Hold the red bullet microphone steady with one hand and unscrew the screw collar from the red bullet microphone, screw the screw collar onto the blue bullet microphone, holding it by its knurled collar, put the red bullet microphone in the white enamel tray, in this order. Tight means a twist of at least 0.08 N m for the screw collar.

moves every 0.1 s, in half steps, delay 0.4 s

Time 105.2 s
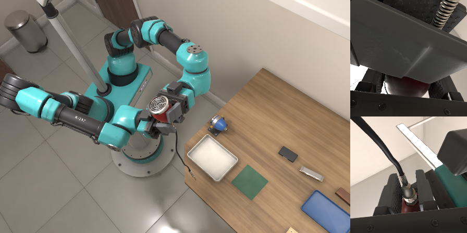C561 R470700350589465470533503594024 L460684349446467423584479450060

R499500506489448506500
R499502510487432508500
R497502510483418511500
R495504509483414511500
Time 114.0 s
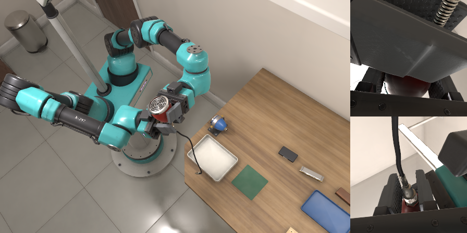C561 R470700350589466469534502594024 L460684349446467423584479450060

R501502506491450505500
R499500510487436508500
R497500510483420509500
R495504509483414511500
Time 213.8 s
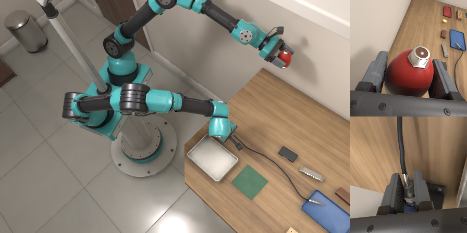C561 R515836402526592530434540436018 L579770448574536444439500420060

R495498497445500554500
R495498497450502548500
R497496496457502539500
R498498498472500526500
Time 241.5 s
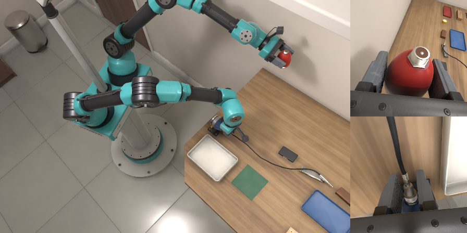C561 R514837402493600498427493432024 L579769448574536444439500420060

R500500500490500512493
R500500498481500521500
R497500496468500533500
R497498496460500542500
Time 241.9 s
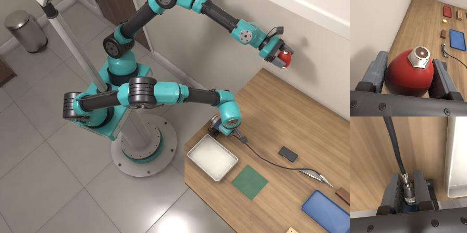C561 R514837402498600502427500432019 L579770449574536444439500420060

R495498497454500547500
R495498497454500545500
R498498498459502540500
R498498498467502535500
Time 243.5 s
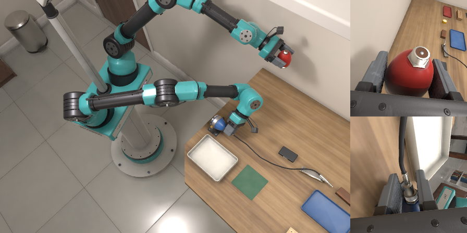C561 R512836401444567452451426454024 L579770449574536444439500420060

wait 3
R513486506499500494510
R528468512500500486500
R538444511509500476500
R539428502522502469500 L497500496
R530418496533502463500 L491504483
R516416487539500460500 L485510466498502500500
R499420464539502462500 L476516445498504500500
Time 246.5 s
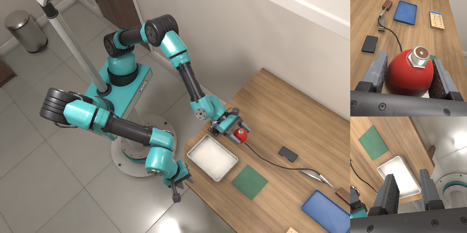C561 R464784328537592489412531464034 L525805377567536435431496428060

R415490484494508489500 L457560480
R438494491495506493500 L474548490500502500500
R459496496497504494500 L487532496
R482498499498502498500 L496516501
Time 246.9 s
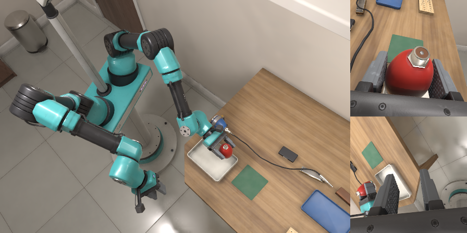C561 R439781319547586481413541471034 L508819367566536434430498429060

L498506500
hold
hold
L500514500
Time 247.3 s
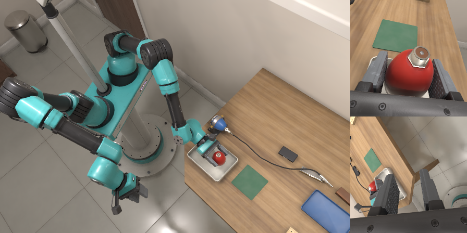C561 R425780317552582476415546473034 L502830364565535433429499430060

L500530500
L500536500
L500534500
L500528500
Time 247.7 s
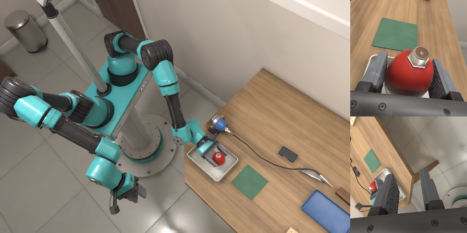C561 R424780316552582475415545473034 L501830364565535433429499430060

L500520502
hold
L500502500
hold
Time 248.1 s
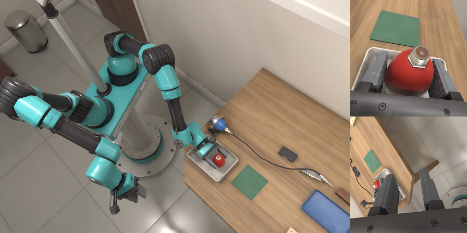C561 R424780316551582475415545473034 L501838364565536433429499430060

hold
L500500500
L500504500
L500508500
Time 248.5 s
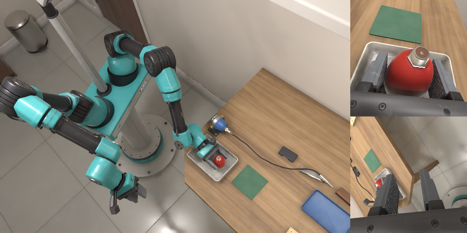C561 R424780316551582475415545473034 L501840364565536433429499430060

L500510500
L500510500
L500500500
hold
hold
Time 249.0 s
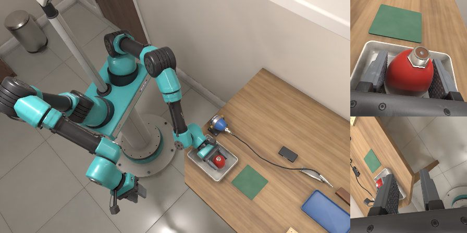C561 R424780316551582475415545473034 L501841364565536433429499430060

hold
hold
hold
L500500500500500500518
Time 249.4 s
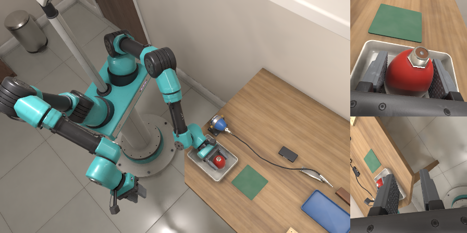C561 R424780316551582475415545473034 L501842364565535433429499430060

hold
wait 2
L500500502
L497496505
L491488509
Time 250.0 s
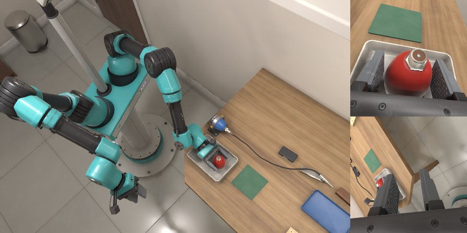C561 R424780316551582475415545473034 L501842364565535433429499430074

L481470519
L472454528500500500516
L465434535
L461420538
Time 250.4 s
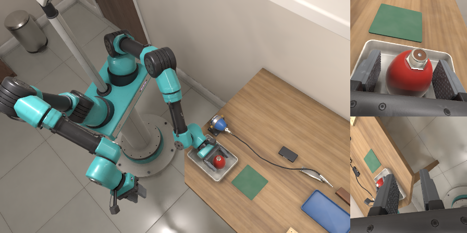C561 R424780316551582475415545473034 L501841364565535433429499430078

L461412538
L461414540
L466424533
L474438526
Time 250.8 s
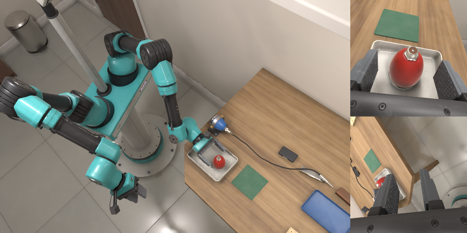C561 R424780316551582475415545473034 L497834369565535433429499430086

L482456517
L489470510
L497488505
hold
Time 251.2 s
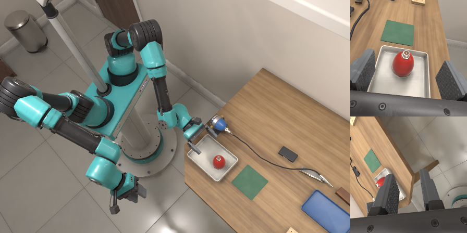C561 R424780316552582475415545473034 L487814379565535433429499430094

L500500500
hold
hold
hold
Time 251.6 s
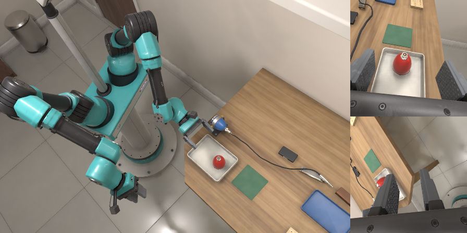C561 R424780316551582475415545473034 L485807381565535433429499430094

hold
hold
hold
hold
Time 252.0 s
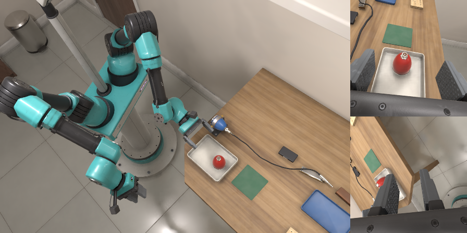C561 R424780316551582475415545473034 L485807381565535433429499430094

hold
hold
hold
hold
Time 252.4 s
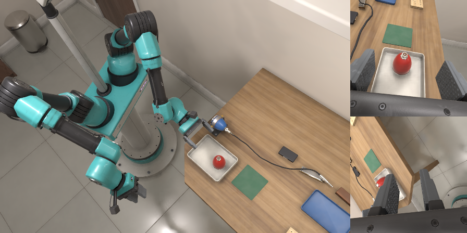C561 R424780316551582475415545473034 L485807381565535433429499430094

done
